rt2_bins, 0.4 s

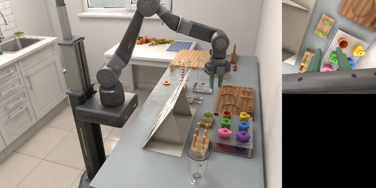R 628 48 1091, 1 0 -100, 86 51 0, 31. Base. Camera 705 -1079 1685, -34 80 -50, 93 36 -6

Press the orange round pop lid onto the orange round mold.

0 80 180 158 128 128 131 182 128 128 128
